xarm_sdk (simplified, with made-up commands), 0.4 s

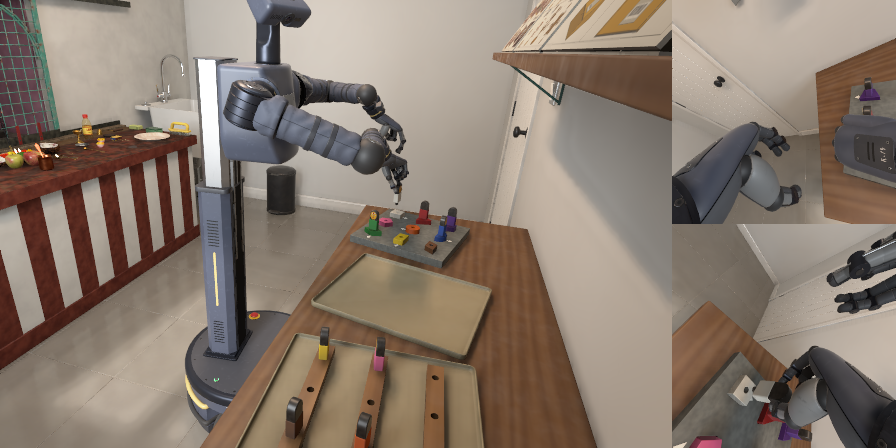R 464 214 131, 41 -16 -90, 35 93 0, 13, tips 17 25 124, 16 63 126, 7 45 63, -10 43 56, -22 42 51. L 418 330 242, 0 0 -100, -92 -38 0, 51, tips 15 -13 124, 24 -79 125, 6 -80 125, -10 -40 66, -21 -39 60. Base. Camera 464 -1286 597, -13 91 -39, 98 17 5
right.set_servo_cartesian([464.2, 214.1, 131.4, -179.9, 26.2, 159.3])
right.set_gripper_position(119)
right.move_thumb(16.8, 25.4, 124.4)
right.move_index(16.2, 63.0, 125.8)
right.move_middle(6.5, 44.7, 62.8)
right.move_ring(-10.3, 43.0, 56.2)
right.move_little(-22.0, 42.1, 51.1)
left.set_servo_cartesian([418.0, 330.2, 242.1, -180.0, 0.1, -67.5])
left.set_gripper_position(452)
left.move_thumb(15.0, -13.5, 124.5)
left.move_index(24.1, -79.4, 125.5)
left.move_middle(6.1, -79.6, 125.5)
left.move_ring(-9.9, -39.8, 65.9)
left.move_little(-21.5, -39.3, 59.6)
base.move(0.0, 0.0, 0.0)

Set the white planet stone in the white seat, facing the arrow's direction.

right.set_servo_cartesian([465.2, 213.9, 125.2, -180.1, 26.1, 159.1])
right.set_gripper_position(0)
right.move_thumb(18.3, 42.1, 120.2)
right.move_index(18.0, 47.6, 120.8)
right.move_middle(6.5, 44.7, 62.7)
right.move_ring(-10.6, 42.4, 55.7)
right.move_little(-21.6, 42.1, 51.1)
left.set_servo_cartesian([417.9, 330.0, 242.2, -179.9, 0.2, -67.5])
left.set_gripper_position(457)
left.move_thumb(15.0, -13.6, 124.5)
left.move_index(24.1, -79.6, 125.5)
left.move_ring(-9.9, -39.9, 65.4)
left.move_little(-21.3, -39.3, 59.6)
